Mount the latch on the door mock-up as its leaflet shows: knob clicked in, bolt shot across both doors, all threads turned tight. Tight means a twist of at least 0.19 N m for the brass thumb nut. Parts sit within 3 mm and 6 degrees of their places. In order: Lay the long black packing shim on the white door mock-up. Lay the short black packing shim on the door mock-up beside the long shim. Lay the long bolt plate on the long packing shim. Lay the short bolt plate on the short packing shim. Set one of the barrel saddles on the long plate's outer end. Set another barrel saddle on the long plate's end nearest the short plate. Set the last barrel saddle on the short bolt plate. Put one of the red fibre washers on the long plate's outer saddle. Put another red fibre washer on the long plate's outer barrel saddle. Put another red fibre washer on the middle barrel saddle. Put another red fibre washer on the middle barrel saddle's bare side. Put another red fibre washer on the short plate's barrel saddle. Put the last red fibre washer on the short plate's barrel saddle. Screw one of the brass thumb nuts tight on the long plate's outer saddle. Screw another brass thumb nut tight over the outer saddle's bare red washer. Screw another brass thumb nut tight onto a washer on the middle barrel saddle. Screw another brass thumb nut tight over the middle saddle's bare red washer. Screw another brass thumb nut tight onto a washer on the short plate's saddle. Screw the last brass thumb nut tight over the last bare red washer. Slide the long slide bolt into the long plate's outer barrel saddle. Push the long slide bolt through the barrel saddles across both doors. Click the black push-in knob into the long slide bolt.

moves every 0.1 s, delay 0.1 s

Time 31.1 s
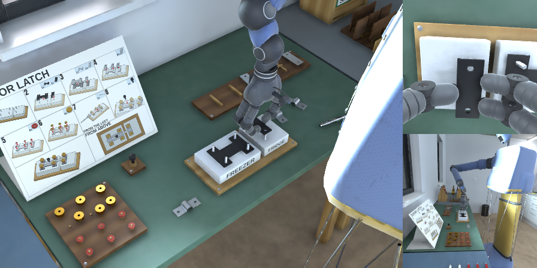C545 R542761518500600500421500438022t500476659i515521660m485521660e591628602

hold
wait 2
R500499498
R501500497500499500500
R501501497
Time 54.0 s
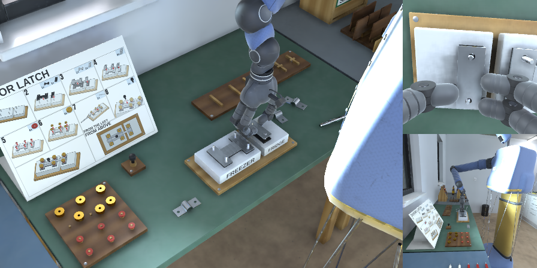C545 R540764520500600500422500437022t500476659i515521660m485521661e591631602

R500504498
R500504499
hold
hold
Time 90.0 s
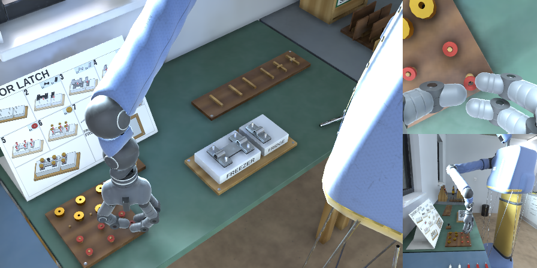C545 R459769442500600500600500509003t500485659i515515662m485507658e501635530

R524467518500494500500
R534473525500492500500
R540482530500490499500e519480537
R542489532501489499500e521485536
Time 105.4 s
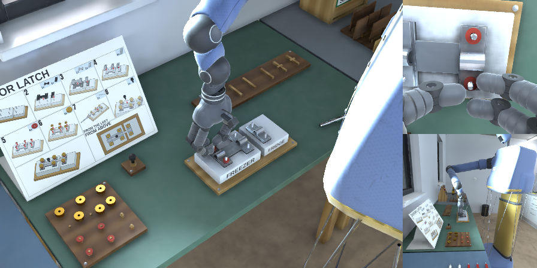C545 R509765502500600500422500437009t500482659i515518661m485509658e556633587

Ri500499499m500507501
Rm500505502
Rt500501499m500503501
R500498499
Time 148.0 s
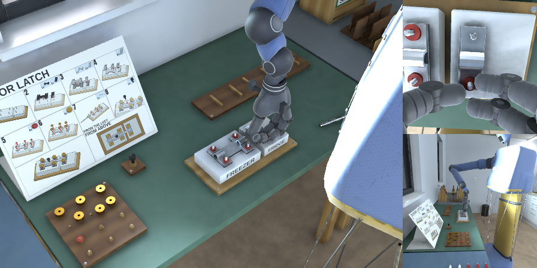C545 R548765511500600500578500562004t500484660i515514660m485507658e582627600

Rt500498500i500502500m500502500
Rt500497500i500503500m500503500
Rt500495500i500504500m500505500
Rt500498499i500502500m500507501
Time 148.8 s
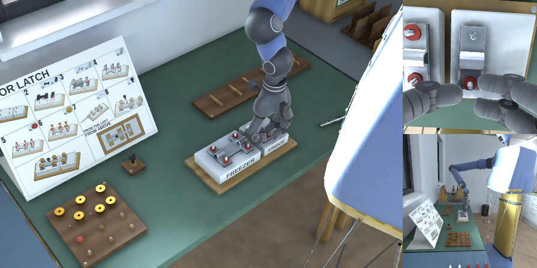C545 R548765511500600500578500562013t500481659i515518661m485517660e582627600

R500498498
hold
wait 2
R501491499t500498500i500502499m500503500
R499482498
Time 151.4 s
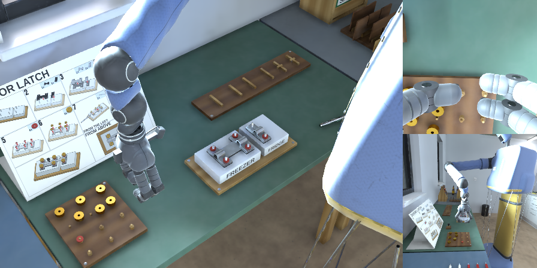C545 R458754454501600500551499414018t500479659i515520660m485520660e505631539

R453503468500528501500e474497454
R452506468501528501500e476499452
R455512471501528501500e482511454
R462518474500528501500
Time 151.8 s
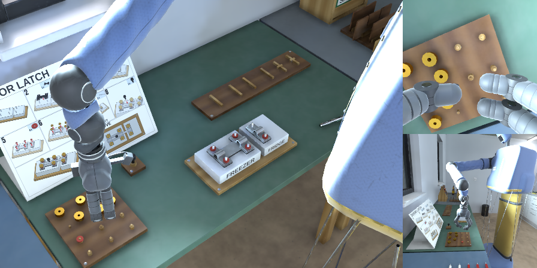C545 R437757441501600500512500401018t500479659i515520660m485520660e495633519

R472522482500526501500
R482525488500523501500
R491521494500517501500
R497515498500510501500
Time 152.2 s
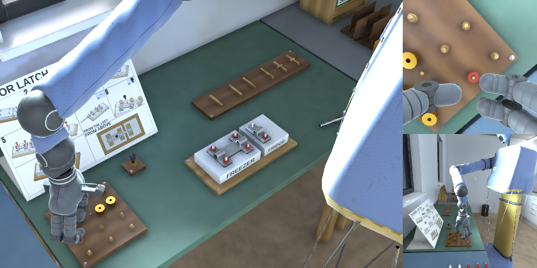C545 R426766434501600500476500403018t500479659i515520660m485520660e494642507

R500508500501504501500
hold
R502499500500500501500
hold
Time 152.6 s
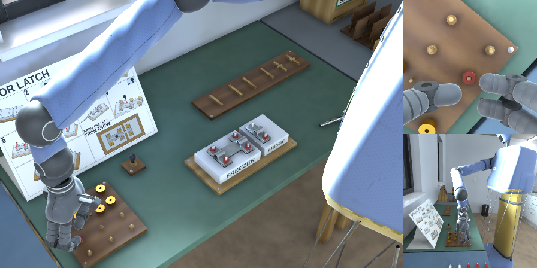C545 R426770434500600500470500405018t500479659i515520660m485520660e494644507

R501499500
hold
R501502499
R501504499
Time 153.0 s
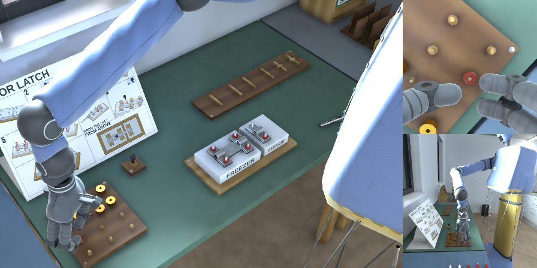C545 R426770434500600500470500405018t500479659i515520660m485520660e494645507

R501506500
R500506500
R500506500
R500505499
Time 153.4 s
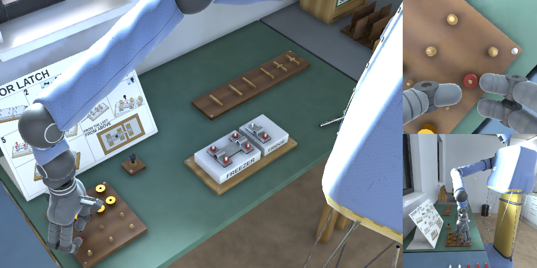C545 R426773434500600500470500405018t500479659i515520660m485520660e495646506

R501503499
R501501499
hold
Rt500505500i500496500m500496500
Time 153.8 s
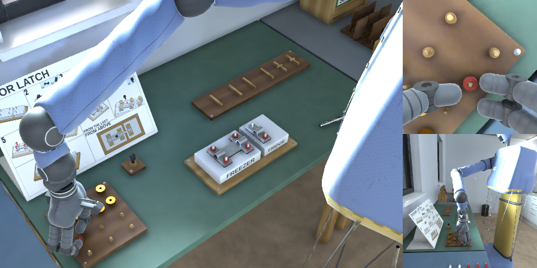C545 R426774434500600500470500405018t500479659i515520660m485520660e495647506

Rt500506500i500495500m500495500
Ri500495500
Rt500504500i500495500m500495500
Rt500499500i500498500m500495500
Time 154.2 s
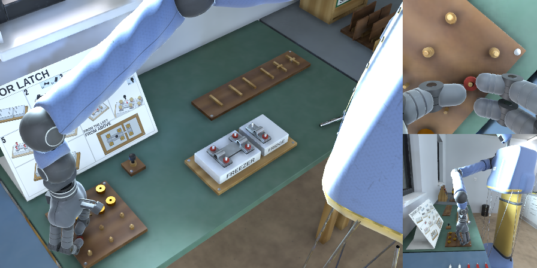C545 R426774434500600500470500405008t500485659i515516661m485515660e495647506

Ri500500499
Rt500498499i500500499m500495500
Rm500495500
Rt500501500i500499500m500501500
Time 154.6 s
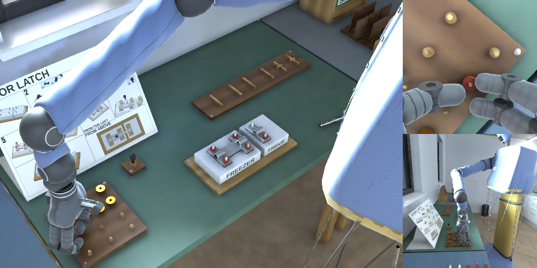C545 R426774434500600500470500405007t500483658i515515660m485509660e495647506

Rt500504499i500497499m500500499
Rt500505500i500495500m500498500
Rt500501500i500499500m500499500
Rt500502499i500497499m500499500
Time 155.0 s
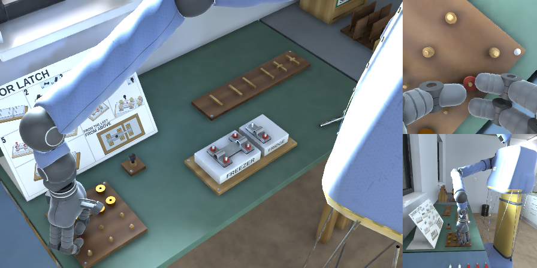C545 R426774434500600500470500405004t500485659i515515661m485508660e495647506

Rt500503498i500496497m500499499
Rt500504497i500495496m500498498
hold
Rt500505497i500494497m500497499
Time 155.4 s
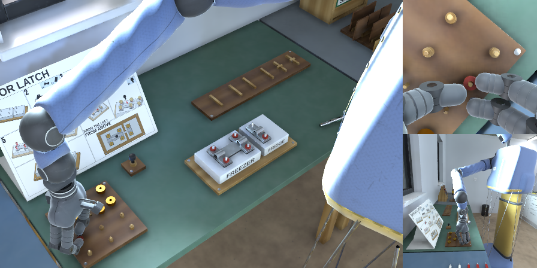C545 R426774434500600500470500405004t500485658i515515661m485507658e495647506

hold
hold
Ri500493497
R501498499
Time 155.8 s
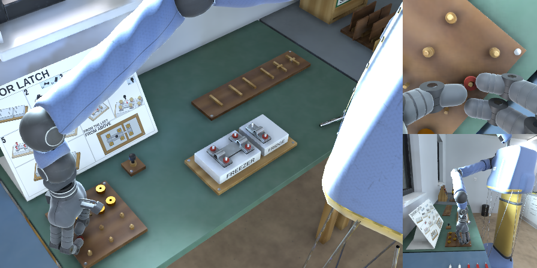C545 R426774434500600500470500405002t500485658i515516661m485505658e495647506

R501491499
R502481500
R507470505500501500500e499483514
R515464512500502500500e502480525
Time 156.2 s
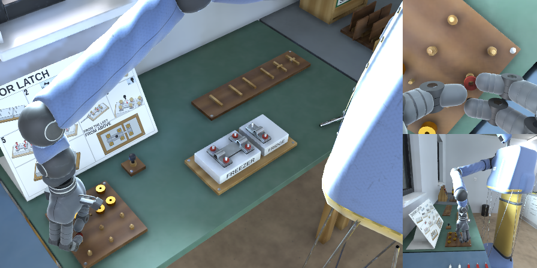C545 R427767435500600500470500405002t500485658i515516661m485505658e495643510

R526466521500504500500e506472537
R537474529500505499500e511472544
R543483534500506499500e517480548
R545490536500506499500
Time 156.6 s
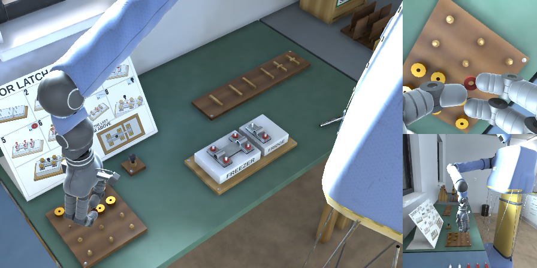C545 R440756446499600500463500407002t500485658i515516661m485505658e499632528

R545495536500506499500
R545497535500507499500e524491543
R545499535500507499500e522482539
R544499535500506499500e525486539
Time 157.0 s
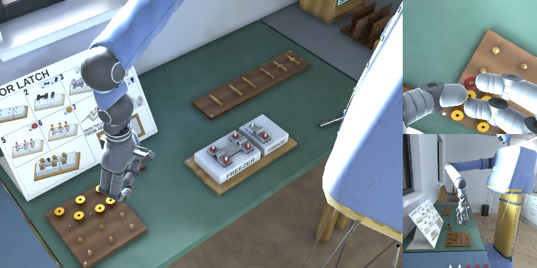C545 R459755461499600500454499411002t500485658i515516661m485505658e510628547

R545500535500506499500e531496541
R546500536500507499500e534501540
R545499536500507499500e536500539
R544500536500507499500e538500538
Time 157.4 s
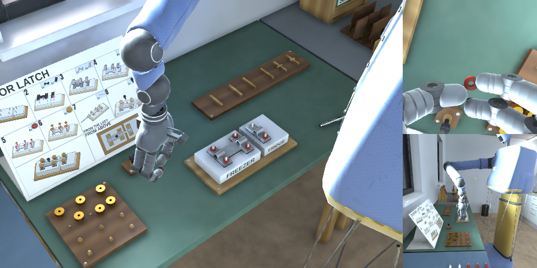C545 R478755477499600500446499416002t500485658i515516661m485505658e524626564

R544499536500506499500e540498537
R545499535500506499500e542499535
R545499535500507499500t500504498i500492495e545498535
R545500535500507499500
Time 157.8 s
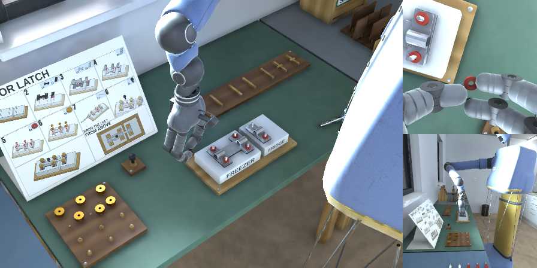C545 R497755492499600500438499422002t500485658i515516661m485505658e542625580

R544499535501506499500
R544499535501506499500
R544500535500507499500e555496529
R544501535500507500500e561498528
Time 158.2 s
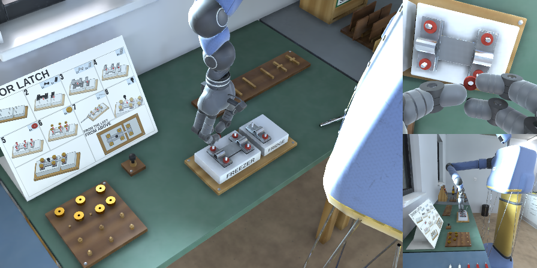C545 R516755508500600500431500428003t500485659i515515661m485505658e564625593

R542502533500506500500e563504524
R539504531501506499500
R534506526501506499500
R526507519500505500500
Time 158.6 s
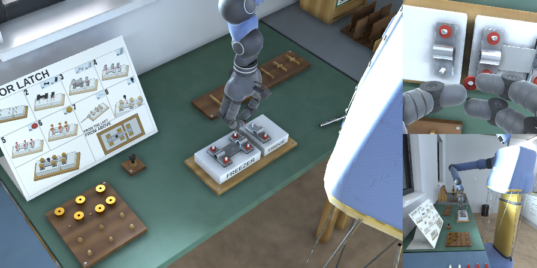C545 R532757521500600500425500434003t500485659i515515661m485505658e587626602

R516509512500504500500
R508509506
R503505501
R501501499
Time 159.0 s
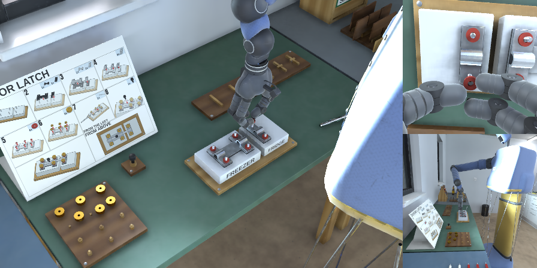C545 R537761525500600500422500437003t500485659i515515661m485505658e594627603

hold
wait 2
R500500499
R500501499
R500502498
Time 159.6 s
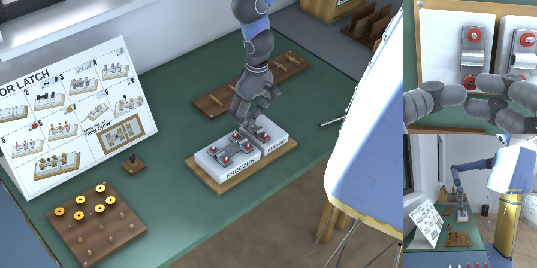C545 R537761525500600500422500437003t500485659i515515661m485505658e594628603

R500502498
R500503499
R500503499
R500504499
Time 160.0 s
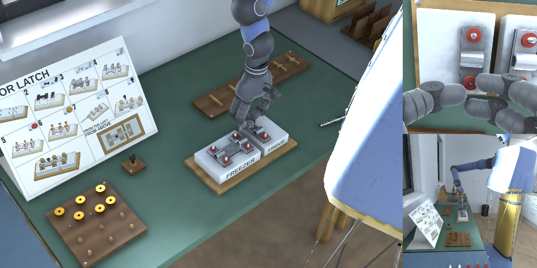C545 R537763525500600500422500437003t500485659i515515661m485505658e594629603

R500504499
R501504499
R501503498
hold
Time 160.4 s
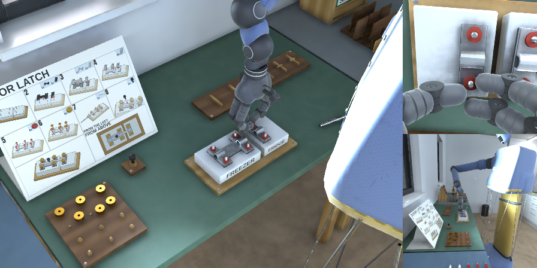C545 R537765525500600500422500437003t500485659i515515661m485505658e594630602

hold
hold
Rt500502499i500496498
Rt500500501i500499500
Rt500498500i500502500m500502500
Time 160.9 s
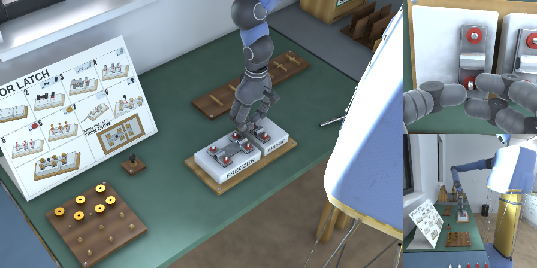C545 R537765525500600500422500437003t500485659i515515661m485505658e594630602

Rt500497500i500503500m500503500
Rt500495499i500505500m500506500
Rt500498500i500502500m500510502
Ri500499500m500509502
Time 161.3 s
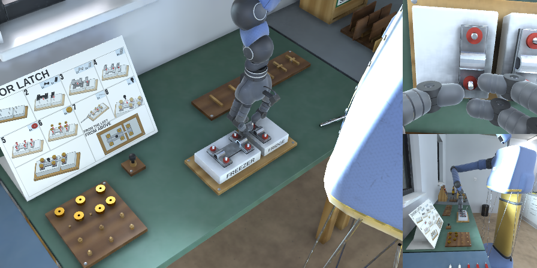C545 R537765525500600500422500437011t500481659i515519661m485510658e594630602

Rt500501500
hold
R500498499m500502501
hold
hold
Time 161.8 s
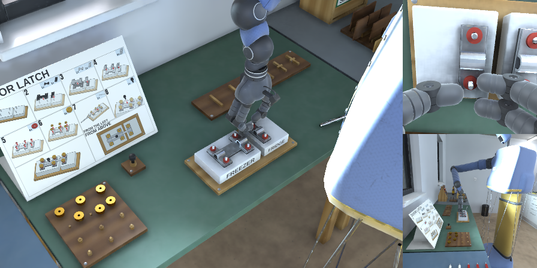C545 R537765525500600500422500437013t500482659i515517660m485517660e594630602

hold
R500491499t500494500i500506500m500506500e502492502
R499483498
R489477492500498500500
R477478486501494500500
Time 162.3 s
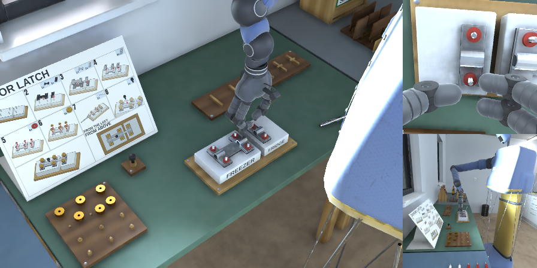C545 R536761524500600500422500437022t500477659i515521660m485521660e592627603

R463483479501486500500
R454489475500478500500e448494484
R451494473500471499500
R451496473500467500500
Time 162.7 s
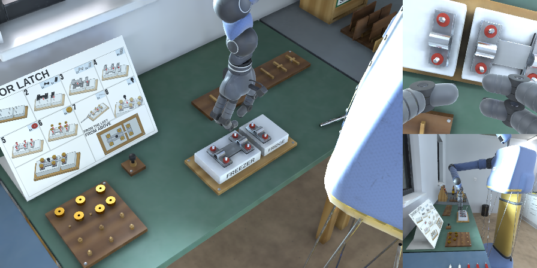C545 R520755516500600500440500420024t500476659i515523661m485523660e570624596

R451497473500465500500
R452498473500465501500e451494475
R452499473500465501500
R451499473500465501500
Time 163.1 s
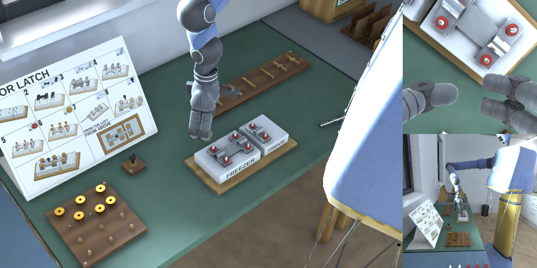C545 R499755505500600500487500401025t500475659i515523661m485523660e549622585

R451498473500465501500
R451498473500465501500
R451498473500465501500e458492466
R451499473501465501500e458489464
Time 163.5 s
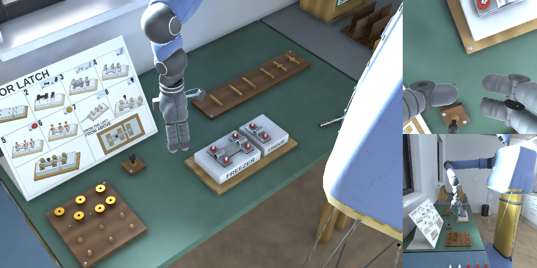C545 R478755494501600500538499407025t500475659i515523661m485523660e530620571

R451499473501465501500
R452500473500465501500
R452502473500465501500
R453506474500465501500
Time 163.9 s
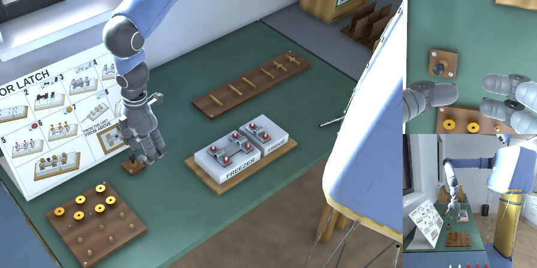C545 R457755484501600500578499438025t500475659i515523661m485523660e513616555

R456511475500464501500e468497456
R462516478500465501500
R471519483500468501500
R481521489500472501500
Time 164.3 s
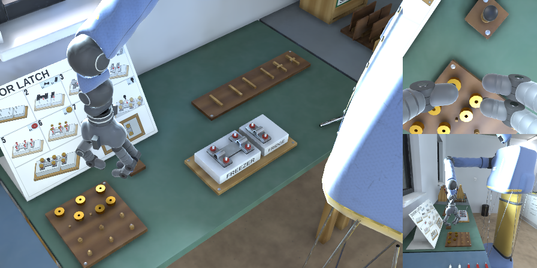C545 R439761474501600500599499485025t500475659i515523661m485523660e501616537

R491518495500480502500
R497514497500488502500
R500507499500494501500
hold
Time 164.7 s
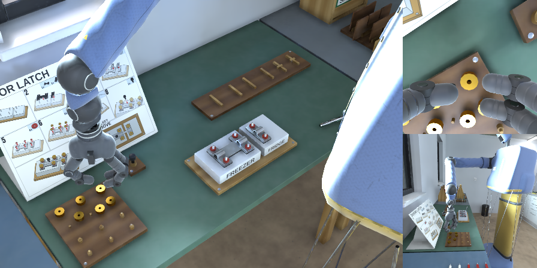C545 R435768472500600500599500511025t500475659i515523661m485523660e499618532

R501499499
hold
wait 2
R500502499500498500500
R500504499500496500500
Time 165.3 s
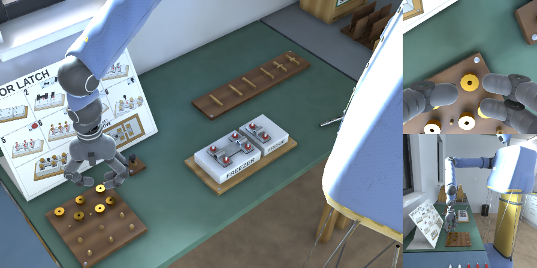C545 R435768472500600500599500512025t500475659i515523661m485523660e499618532

R501506499500496500500
R501507499
R500507499500499500500
R500506499
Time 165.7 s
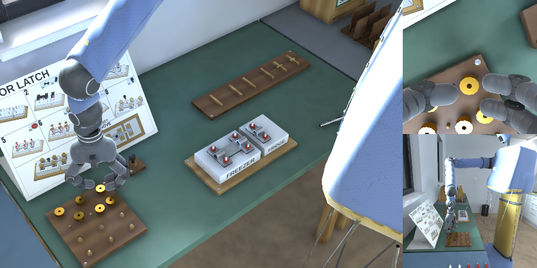C545 R435772472500600500599500516025t500475659i515523661m485523660e499620531

R500503499
R500502499
R500500499
Rt500507500i500494500m500495500
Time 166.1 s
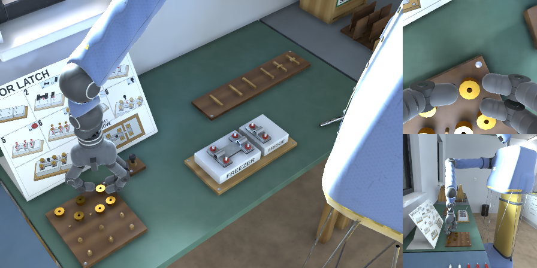C545 R435774472500600500599500517025t500475659i515523661m485523660e499621531

hold
Rm500495500
Rt500499500i500494500m500495500
Ri500494500m500495500
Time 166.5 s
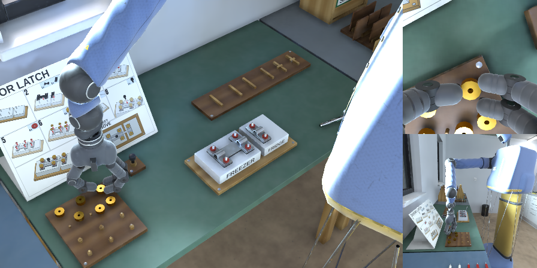C545 R435774472500600500599500517014t500481659i515517661m485518660e499621531

Rm500495500
Ri500494500m500495500
Rt500501499i500499499m500499499
Rt500504498i500498498m500499498
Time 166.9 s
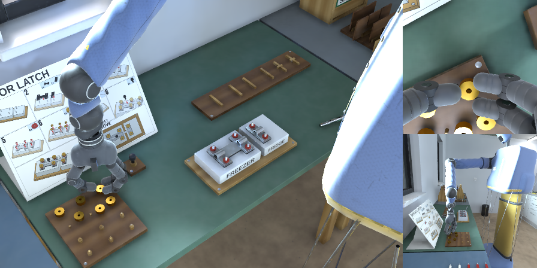C545 R435774472500600500599500517012t500478659i515512661m485513661e499621531

Rt500506497i500497497m500498498
Rt500506497m500497498
Ri500495497m500495498
hold
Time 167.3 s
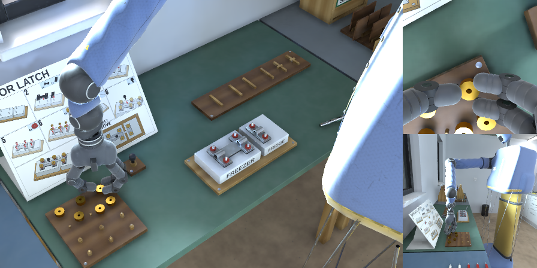C545 R435774472500600500599500517012t500479659i515513661m485514660e499621531

hold
R500490499t500506497
R502480499501499500500
R508467501501495500500e501473507
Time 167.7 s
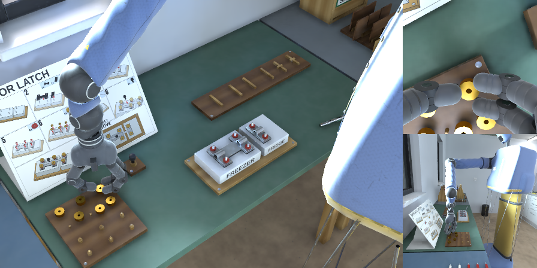C545 R435771472500600500599500517012t500479659i515513660m485514660e499619532

R518461503500489500500e505463514
R532463506500479500500t500507497
R546471509500470500500
R554481511500465499500e517474527
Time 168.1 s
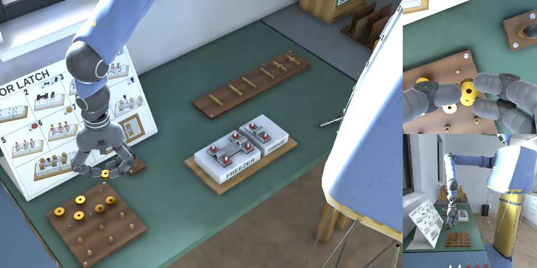C545 R445757474499600500592501538011t500479659i515513660m485514660e503602540

R557488512500462499500e524493536
R557494511500461499500e528509540
R558497512500461499500e527508536
R557499512501462499500
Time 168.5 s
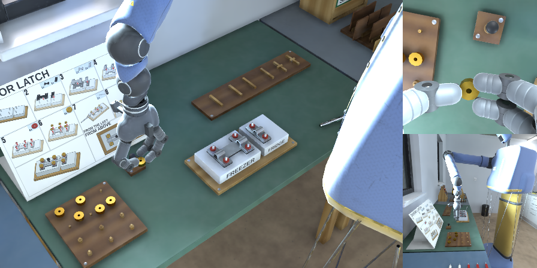C545 R469752480499600500559501581011t500480659i515513660m485514660e514600555

R558500511501461499500e525506529
R558500511500461499500e530514534
R558501512500462499500
R555501512500462500500e533515532
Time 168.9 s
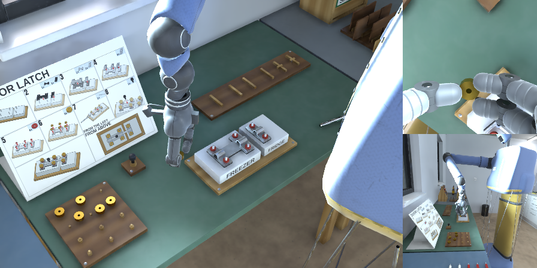C545 R493753485500600500506500600011t500480659i515513660m485514660e524602567

R552504510500462500500e537528533
R545506509500464499500e530520525
R535507506501468499500e516509513
R520508503501477500500e508505505
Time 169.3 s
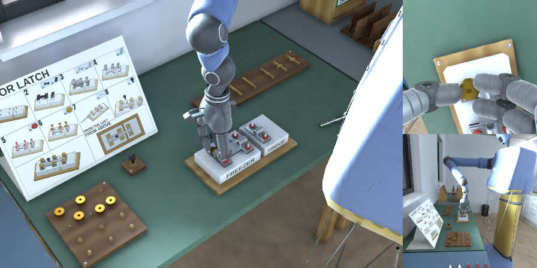C545 R514754490500600500454500589011t500480659i515513660m485514660e536609577

R512512500500486499500
R504505499500493499500
hold
hold
